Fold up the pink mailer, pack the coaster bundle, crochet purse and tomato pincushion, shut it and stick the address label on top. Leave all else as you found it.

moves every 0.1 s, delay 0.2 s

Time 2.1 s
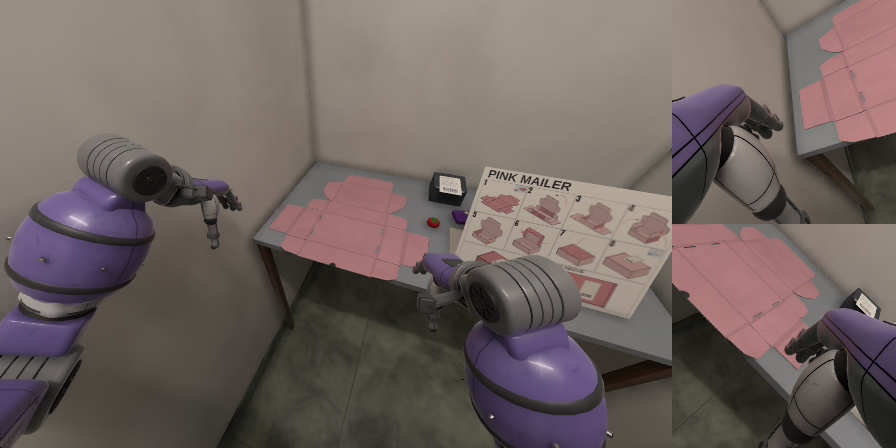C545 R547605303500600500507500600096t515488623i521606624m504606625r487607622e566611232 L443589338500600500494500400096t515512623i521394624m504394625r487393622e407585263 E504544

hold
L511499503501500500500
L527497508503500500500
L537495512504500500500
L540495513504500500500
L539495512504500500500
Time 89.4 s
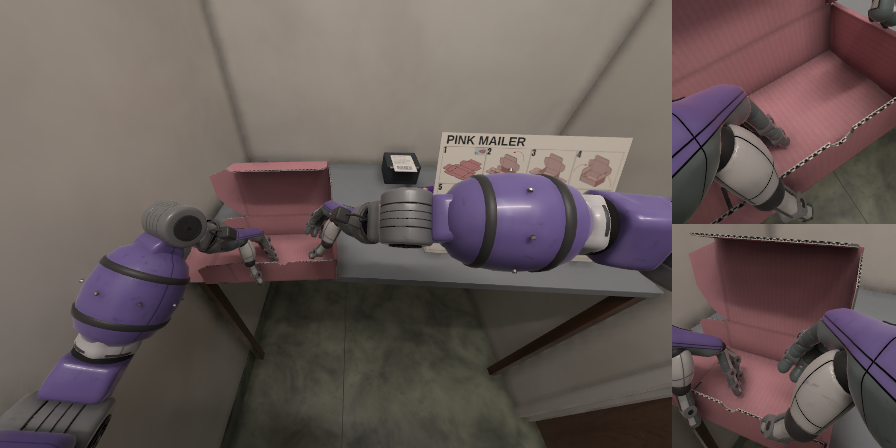C545 R491590324446584495485496599042t515520625i521578625m504576625r487574621e594543282 L462614326529592475481480404068t516491627i521413629m504404626r488394620e417597252 E504544

R495510495500506484500t500503499m500498499 L500487502499496503500t500482500i500510500m500507500r500498500
R496509496500505487500t500501500i500499500m500499500r500500501 L500489502500497503500t500511498i500494499m500497500
Rt500506498i500496499m500498499r500499500 Li500491498
R499501500500501498500t501515496i500490498m500496499
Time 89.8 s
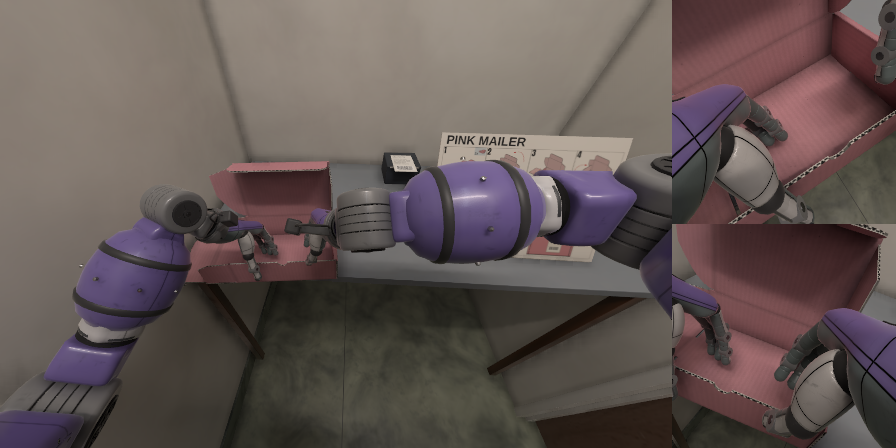C545 R490595322468595499494499600029t515525625i521569625m504568625r487568621e582539289 L462609327528592473485476404067t515489627i521410627m504406626r487401622e417595257 E504544

Rt500502500i500499500m500499500r500499500
Rt500495502i500503501m500501501
Rt499491502 L499498501
R499501498500500498500 L498491503502499501500
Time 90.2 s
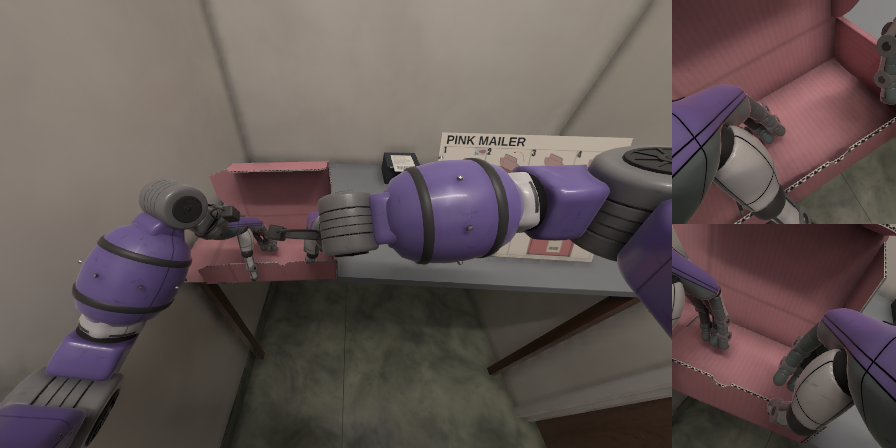C545 R489596322474596499497500600014t516535622i521562624m504566624r487567621e578538291 L462608327527592473486476404089t515505625i521401625m504401626r487400622e417594258 E504544

R498504497500500495500 L498486505503498502500
R495513498500500489500 L498486505502497503500
R494520500501500486500 L499486504501496504500
R496522500501500491500 L500485503501496504500
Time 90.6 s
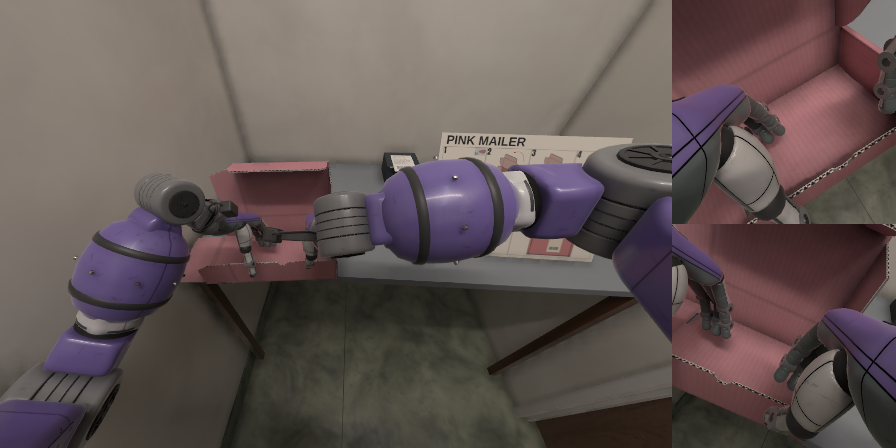C545 R489597321477597499497500600026t515526624i521567625m504567625r487568622e576538291 L461604328526593475487478403090t515506625i521401625m504401626r487400622e417593259 E504544

R499520500 L501487502501497504500e496490510
R501518500 L502489501501498503500e492489508
R500513500 L500493501500498502500e493491505
R500507499
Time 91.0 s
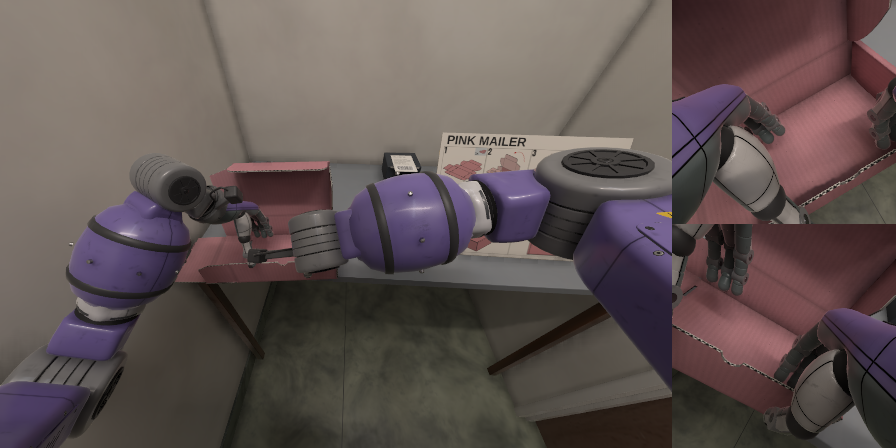C545 R488606321490599500497500600026t515526624i521567625m504567626r487568622e568541294 L461598330521595478494479402090t515506625i521401625m504401626r487400622e417590264 E504544

hold
hold
hold
hold
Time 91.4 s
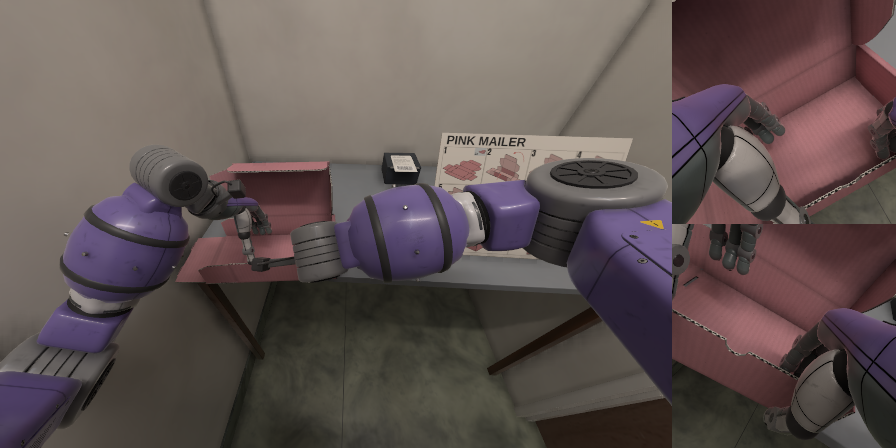C545 R488610321490599500497500600026t515526624i521567625m504567626r487568622e568543293 L461596330520596479496479402090t515506625i521401625m504401626r487400622e415587265 E504544

hold
R500499499
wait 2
Rt500501500i500499500m500498500r500498500
Rt500505500i500495500m500495500r500494500
Rm500494500
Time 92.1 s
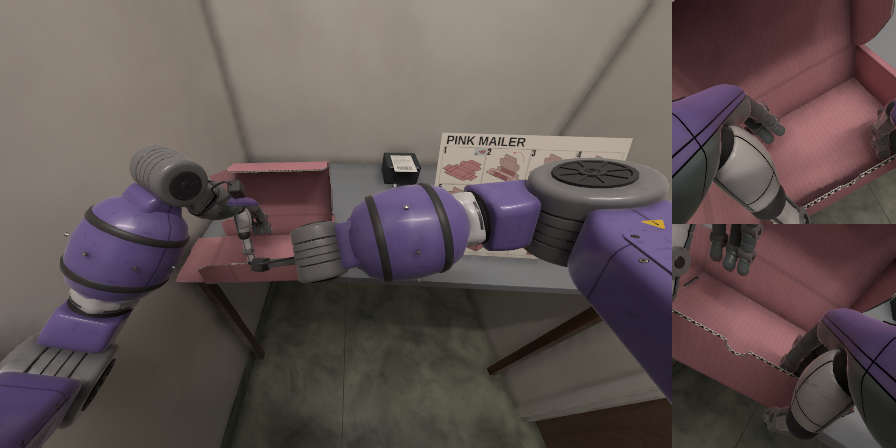C545 R488609321490599500497500600026t515526624i521567625m504567626r487568622e568543293 L461596330520596479496479402090t515506625i521401625m504401626r487400622e415587265 E504544

Ri500495500m500494500r500494500
Rt500503500i500494500m500494500r500494500
Rt500503501i500495500m500494500r500494500
Rt500504501i500494500m500494500r500494500
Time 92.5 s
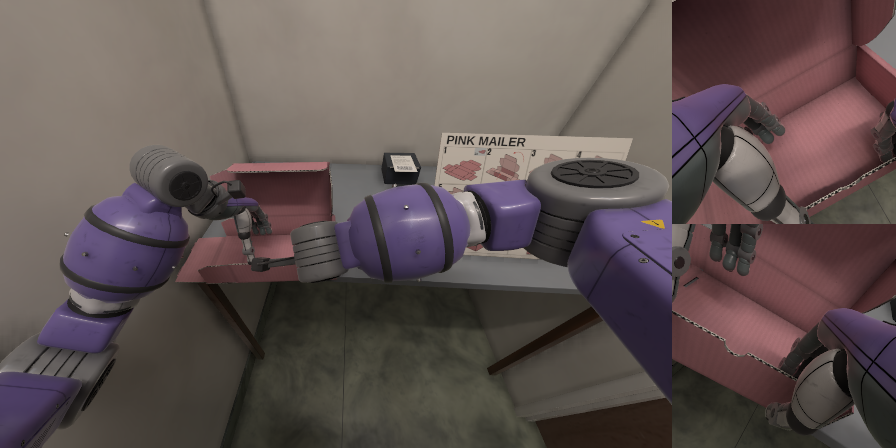C545 R488609321490599500497500600015t515531624i521562626m504561626r487561622e568543293 L461596330520596479496479402090t515506625i521401625m504401626r487400622e415587265 E504544

Rt500505500i500494500m500494500r500494499
Rt500507500i500494500m500494500r500495499
Rt500507499i500494499m500495499
Rt500506499m500498499r500498500
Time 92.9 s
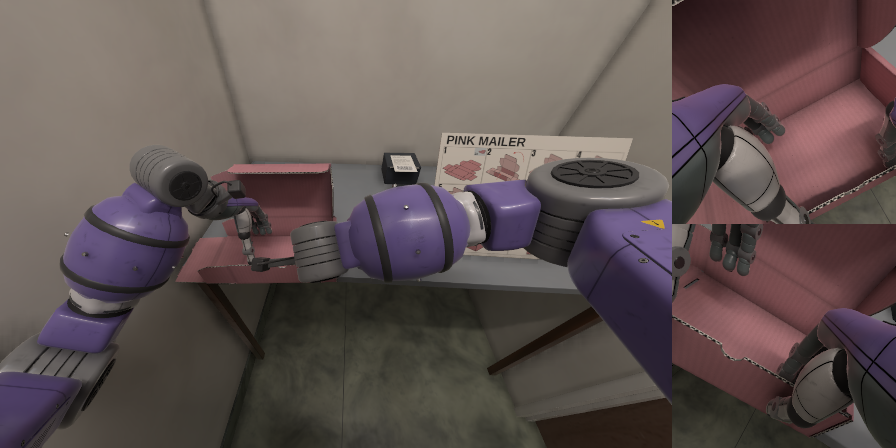C545 R488609321490599500497500600004t515535625i521555626m504554626r487554622e568543293 L461596330520596479496479402090t515506625i521401625m504401626r487400622e415587265 E504544

R506500496500501500500t501507497i500496498m500497498r500495500
R516500492500502500500t501514495i499492497m501495498e513497497
R522500490500502500500t502521491i499489495m501493496r501496498e518495496
R524500490500503500500r501495498
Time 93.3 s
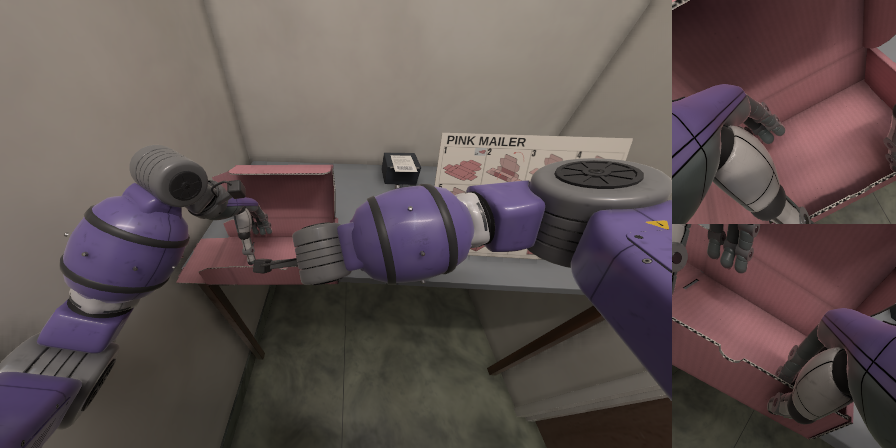C545 R490609320490599500498500600000t515537625i521552625m504552626r487551622e569543293 L461596330520596479496479402090t515506625i521401625m504401626r487400622e415587265 E504544

R523500490499503500500i499489496m500494497
R522500490499503500500r501497499
R519500492r501496498
R515500494500502500500i498488495 L500500500
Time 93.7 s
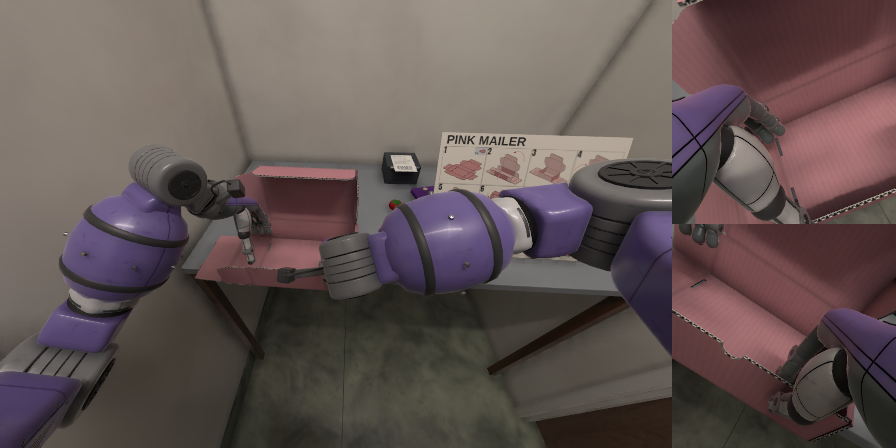C545 R500609315489599500501500600000t515539624i521552626m504551625r487549622e577542291 L461596330520596479496479402090t515506625i521401625m504401626r487400622e415587265 E504544

R509500496
hold
hold
hold
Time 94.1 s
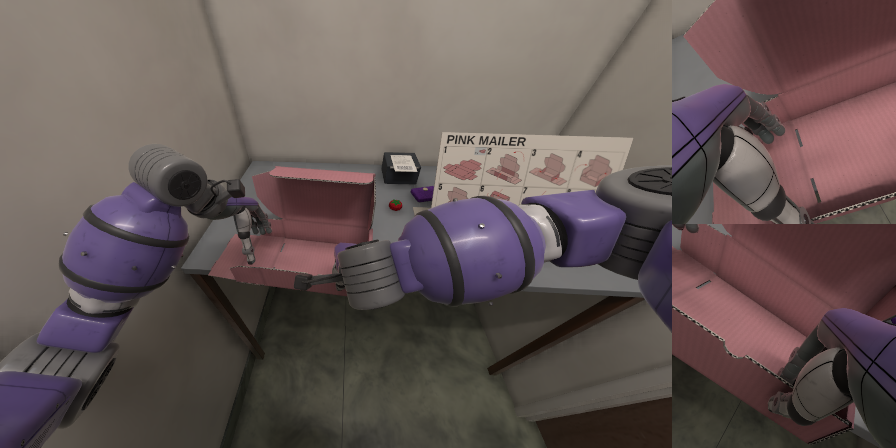C545 R505609313489599501504500600000t515538624i520552626m504551625r487549621e583542288 L461596330520596479496479402090t515506625i521401625m504401626r487400622e415587265 E504544

B500497500
B500492500
B500485500
B500477500
B500472500
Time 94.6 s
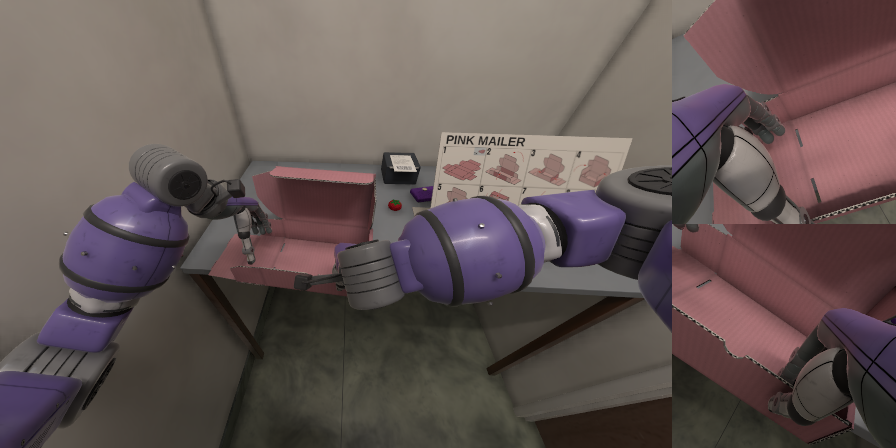C545 R506609313489599501504500600000t515538624i519551626m504551625r487549621e584542288 L461596330520596479496479402090t515506625i521401625m504401626r487400622e415587265 E504544

B500469500
B500468500
B500468500
B500471500
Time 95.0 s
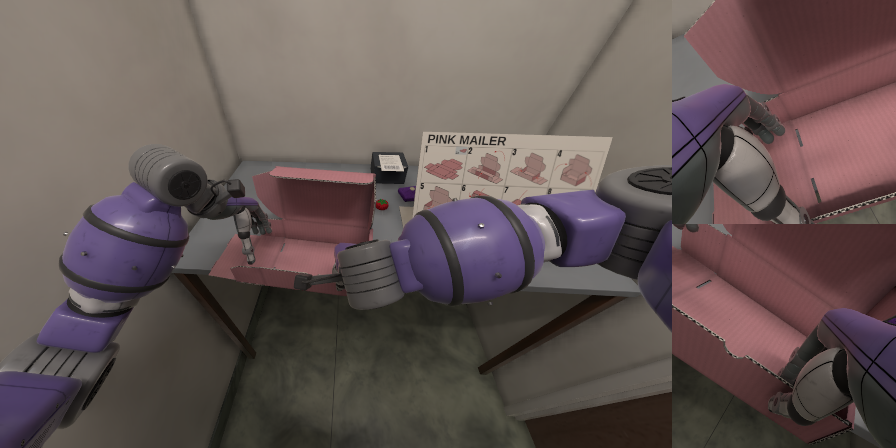C545 R505609313489599501504500600000t515538624i519551626m504551625r487549621e583542288 L461596330520596479496479402090t515506625i521401625m504401626r487400622e415587265 E504544

B500475500
Rt501521492m501496498 B500481500
B500488500
B500495500
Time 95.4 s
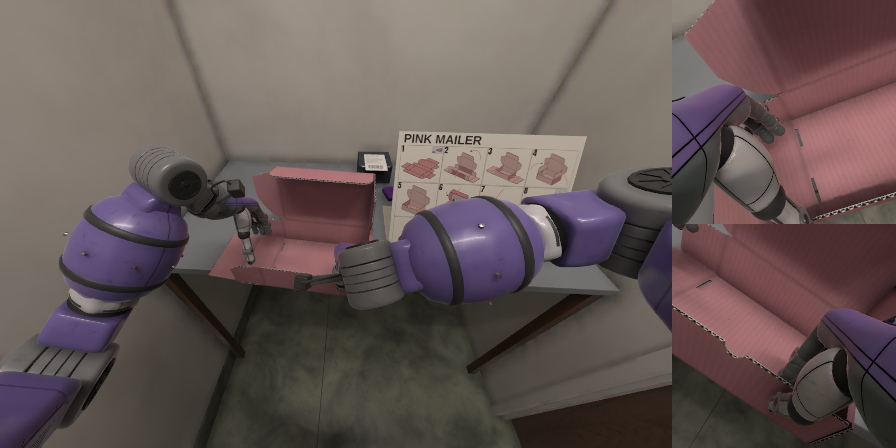C545 R505609313489599501504500600000t515538624i519551626m504551625r487549621e583542288 L461596330520596479496479402090t515506625i521401625m504401626r487400622e414587265 E503544

hold
hold
hold
hold
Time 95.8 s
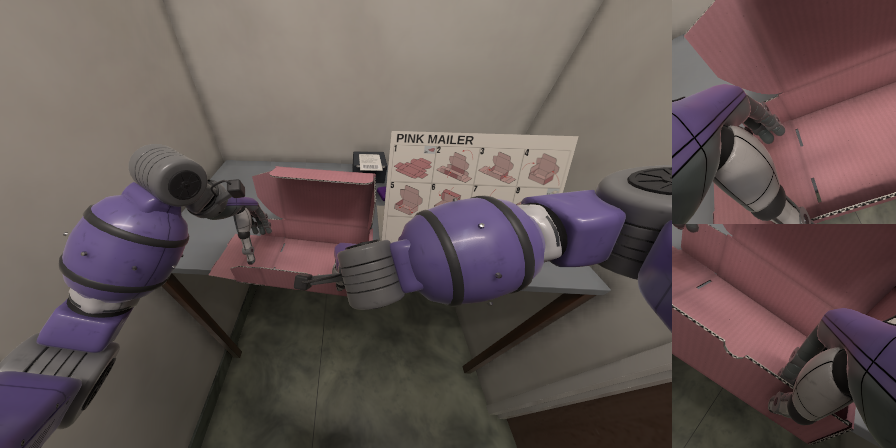C545 R505609313489599501504500600000t515538624i519552626m505551625r487549621e583542288 L461596330520596479496479402090t515506625i521401625m504401626r487400622e415587265 E503544

R502500501500497500500
R504500503500493500500
R506500504500492500500
R506500503500493500500
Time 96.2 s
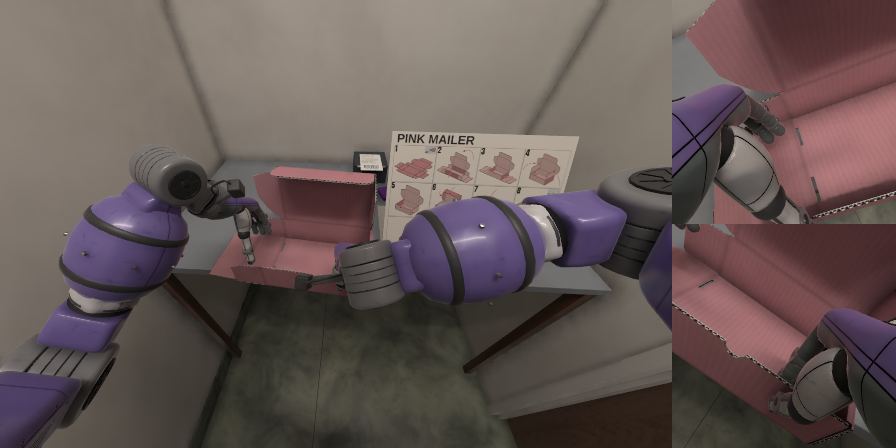C545 R506609313489599500502500600000t515539624i519552626m505551625r487548621e584542288 L461596330520596479496479402090t515506625i521401625m504401626r487400622e415587265 E504544

R503500502500496500500
hold
R500500500
hold
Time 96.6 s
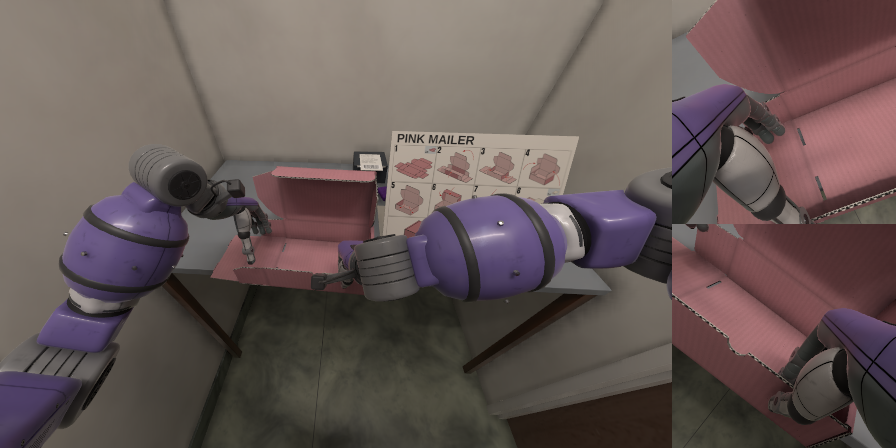C545 R508609314489599500492500600000t515539624i519552626m505551625r488548621e588541286 L461596330520596479496479402090t515506625i521401625m504401626r487400622e415587265 E504544

R500500499500499500500
R498500498500498500500
R496500497500497500500
R495500496500496500500
R495500497500496500500i501486494r500499500
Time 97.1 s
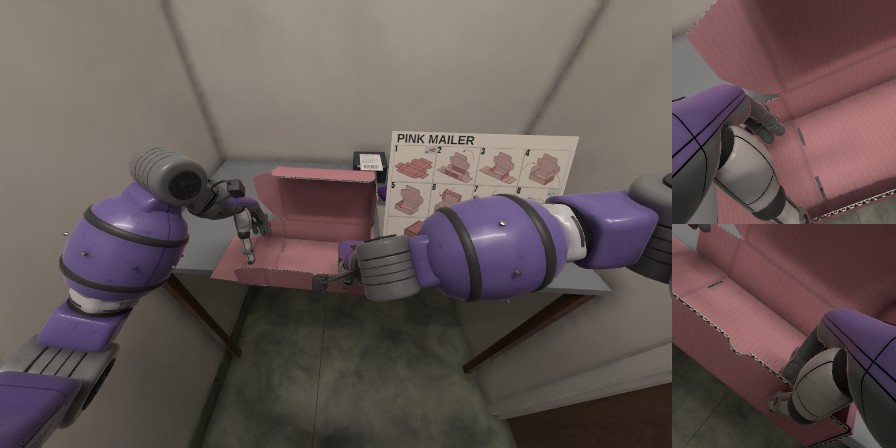C545 R507609314489599499491500600000t515539624i519552626m505551625r488547621e588541286 L461596330520596479496479402090t515506625i521401625m504401626r487400622e415587265 E504544

R497500498
hold
Rt499520492i498488495
Ri497490496m499497499r501497499
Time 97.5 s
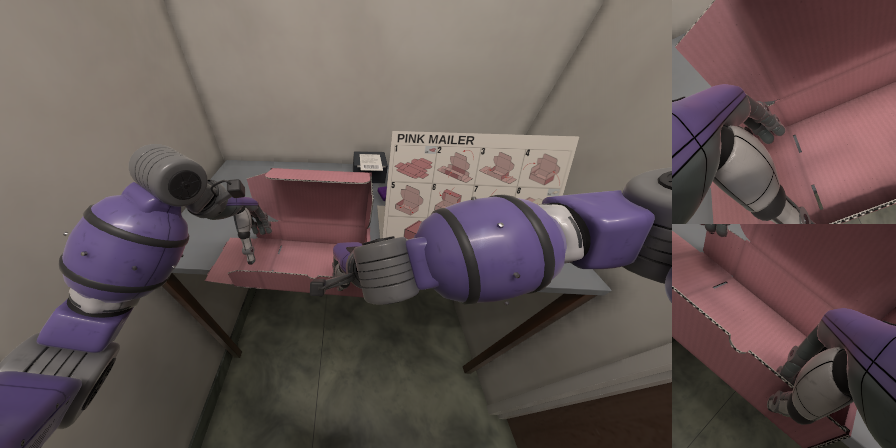C545 R506609313489599499486499599000t516539625i523552626m505550625r488547621e588541286 L461596330520596479496479402090t515506625i521401625m504401626r487400622e415587265 E504544

Rt499515494i498492497m500498499r501498499 L499500500
Rt500505498i500497499m500499499r500499500 L494499497502499497500
R501499500500501500500t500499500i501500500m501500500r500501500 L488498494503498495500
R501492498500507500500t500499500i501501500m500501500 L485498492504497494500
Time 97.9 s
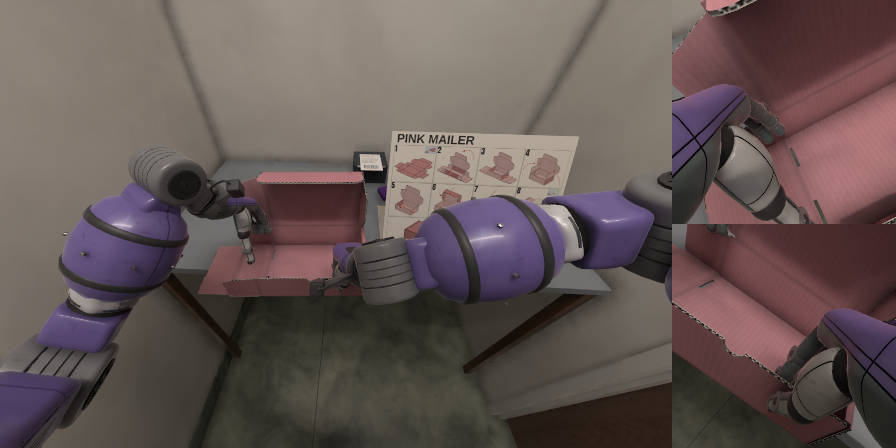C545 R505609313489599499486499599000t516538625i523552626m504551626r488548622e588541286 L461596330521596479496479402090t515506625i521401625m504401626r487400622e415587265 E504544

R501485496500512499500t500499500i500502500m500502500r500502500e493493505 L485498492504497493500
R500479498500506499500t500498500i500503500m500503500r500503500e494484504 L486499492504498493500
R498477502500496499500t500495500i500507500m500507500r500504498e502482500 L485499493504498493500
R498484505500489498500t499490500i499512500m500513500r500514500e507488497 L485498493503497494500
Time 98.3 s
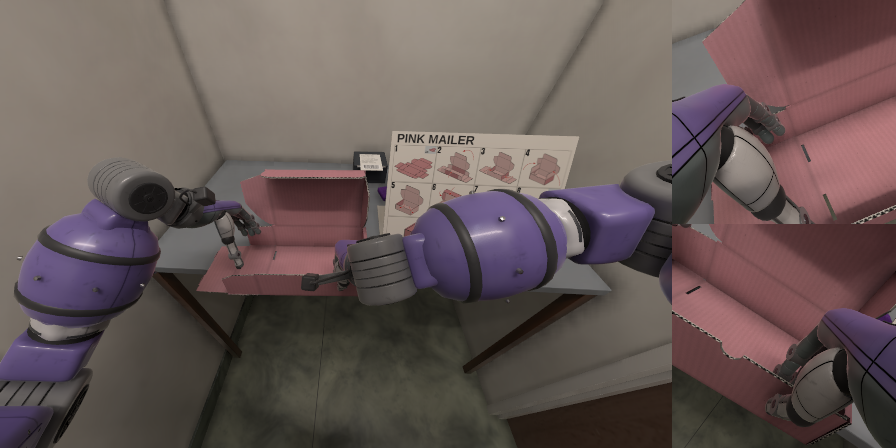C545 R506605312490599500497500600002t516535625i523554626m504552625r487550622e586540287 L455595327531594486498486401090t515506625i521401625m504401626r487400622e410589257 E504544

R497494507500485498500t499487500i499515500m500517500r500517500e506491497 L486498492503497494500
R497499509501483498500t499484500i498517500m500518500r500518501 L486499493504498494500
R497500509501482498500t499483500i499518500m500517500r500518500 L486499493504498493500
R497500508501482498500t500486500i499514500m500514500r500513500 L486499493504497493500
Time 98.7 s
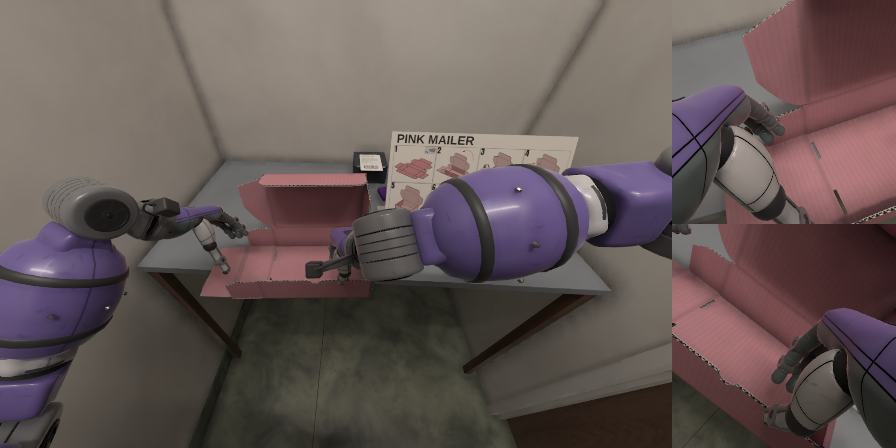C545 R505599314492600499479499598028t515524625i523567626m505567625r487565621e588534286 L449594324540591492501491400090t515506625i521401625m504401626r487400622e407591248 E504544

R497500508501482498500t500493500r500512500 L486499492503497494500
R497499508501482499500t500497499e502491498 L488500493503498493500
R497499507501483499500 L490502495502499493500
R497500507501483498500 L493505497501499493500
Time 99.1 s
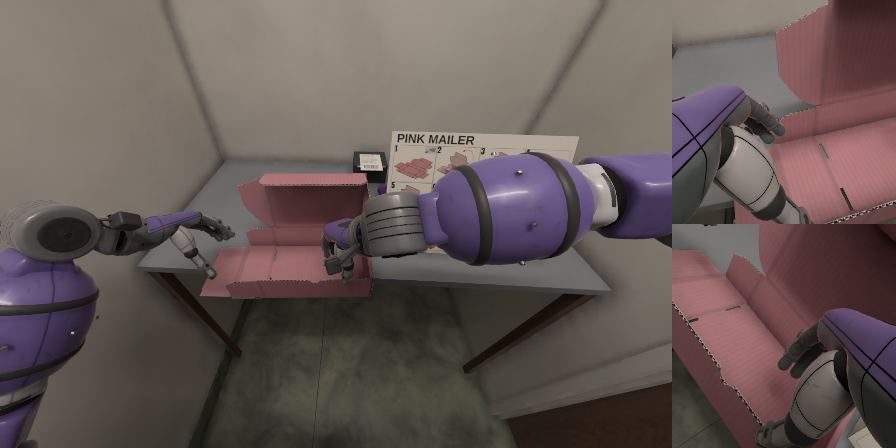C545 R504599318496600499453499588059t515510625i521584626m504584625r487582622e590532285 L443593321549587499504497400090t515506625i521401625m504401626r487400622e406594238 E504544

R497501508501483498500 L496507499500499492500
R497504511501485498500 L497508499500499492500
R497511513500487499500 L498508499500500492500
R498525517500492499500 L497508499500500492500
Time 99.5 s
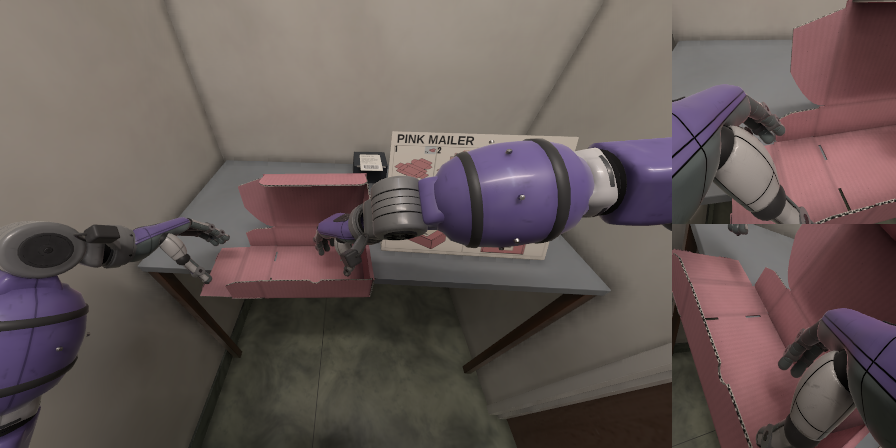C545 R502600321499600500432499573060t515509624i521584626m504584625r487585622e589528285 L441595320559581501505498400090t515506625i521401625m504401626r487400622e408597233 E504544

R500537521e486519508 L497507499500500492500
R500534517 L498507499500500493500
R500527510 L498508498500500493500
R500519504 L498507498500500494500
